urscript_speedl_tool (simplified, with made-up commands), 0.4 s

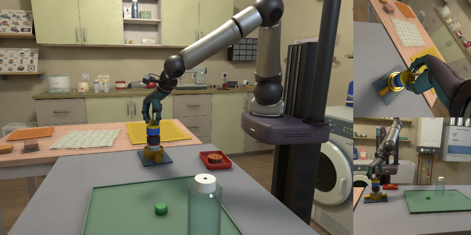R -94 211 868, 1 100 0, -70 1 71, 36, tips 15 21 124, 24 72 125, 6 72 125, -10 41 65, -21 39 59. Base. Camera 1187, 0 22 97, 100 0 0

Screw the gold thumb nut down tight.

speedl(in_tool([0.002, -0.001, 0.000, 0.00, 0.00, -1.27]), a=5)
rq_move(160)
set_thumb([0.000, 0.000, 0.000])
set_index([0.000, 0.000, 0.000])
set_middle([0.000, 0.000, 0.000])
set_ring([0.000, 0.000, 0.000])
set_little([0.000, 0.000, 0.000])
set_base([0.000, 0.000, 0.000])
